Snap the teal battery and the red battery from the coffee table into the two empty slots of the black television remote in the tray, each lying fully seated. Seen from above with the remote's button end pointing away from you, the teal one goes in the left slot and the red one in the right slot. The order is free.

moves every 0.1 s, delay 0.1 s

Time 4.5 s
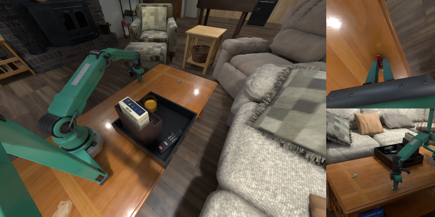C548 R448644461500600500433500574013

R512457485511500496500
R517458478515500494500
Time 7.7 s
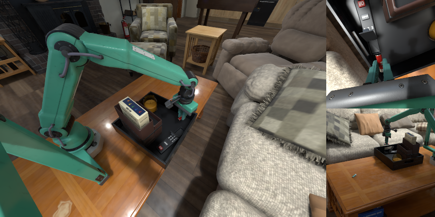C548 R526615335501600500433500575013

hold
hold
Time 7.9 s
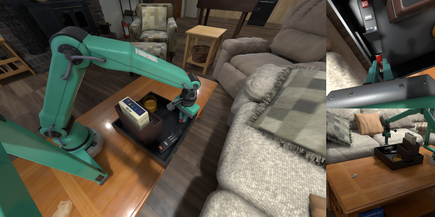C548 R527616334500600500433500575013

R496509495500501500500
R492518490
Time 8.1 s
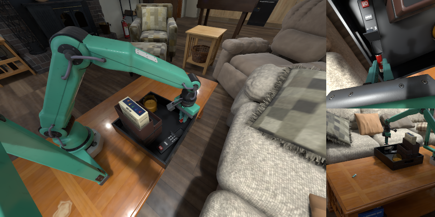C548 R527616334500600500433500575013

R490527488
R493530491
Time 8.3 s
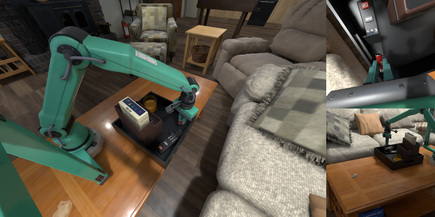C548 R525620332500600500434500575013

R496531495
R499529498
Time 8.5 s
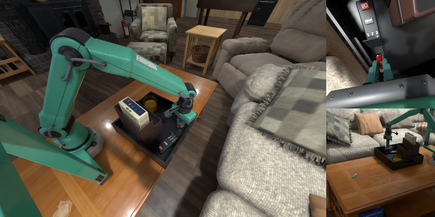C548 R524625330500600500434500575013

R499526499
R500523500500499500500
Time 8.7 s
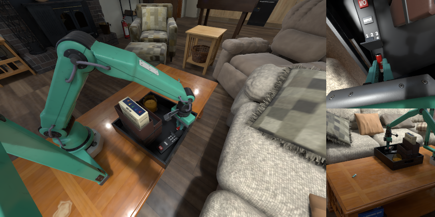C548 R524630330500600500434500575013

R500519500
R500516500
